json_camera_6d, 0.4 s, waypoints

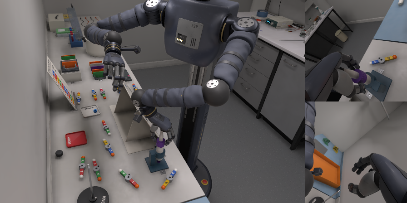R -133 -51 891, -10 100 -1, 32 2 -95, 31, tips 15 23 124, 24 70 126, 6 70 125, -10 40 66, -21 39 59. L 36 172 1075, -5 82 57, -97 -17 15, 39, tips 15 -20 124, 24 -73 125, 6 -74 125, -10 -40 66, -21 -39 60. Base. Camera 902, 6 -82 -57
{"right": {"position": [-0.133, -0.051, 0.891], "rotation": [0.944, 0.096, 0.317, 0.316, 0.024, -0.948], "gripper": 0.031, "thumb": [0.015, 0.023, 0.124], "index": [0.024, 0.070, 0.126], "middle": [0.006, 0.070, 0.125], "ring": [-0.010, 0.040, 0.066], "little": [-0.021, 0.039, 0.059]}, "left": {"position": [0.036, 0.172, 1.075], "rotation": [-0.225, 0.544, -0.808, -0.973, -0.172, 0.155], "gripper": 0.039, "thumb": [0.015, -0.020, 0.124], "index": [0.024, -0.073, 0.125], "middle": [0.006, -0.074, 0.125], "ring": [-0.010, -0.040, 0.066], "little": [-0.021, -0.039, 0.060]}, "base": [0.000, 0.000, 0.000]}

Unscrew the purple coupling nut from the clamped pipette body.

{"right": {"position": [-0.132, -0.051, 0.891], "rotation": [0.943, 0.096, 0.317, 0.316, 0.024, -0.948], "gripper": 0.031, "thumb": [0.015, 0.023, 0.124], "index": [0.024, 0.070, 0.126], "middle": [0.006, 0.070, 0.125], "ring": [-0.010, 0.041, 0.066], "little": [-0.021, 0.039, 0.059]}, "left": {"position": [0.036, 0.172, 1.076], "rotation": [-0.209, 0.549, -0.809, -0.976, -0.165, 0.140], "gripper": 0.035, "thumb": [0.015, -0.025, 0.124], "index": [0.024, -0.068, 0.125], "middle": [0.006, -0.069, 0.125], "ring": [-0.010, -0.041, 0.066], "little": [-0.021, -0.039, 0.060]}, "base": [0.000, 0.000, 0.000]}
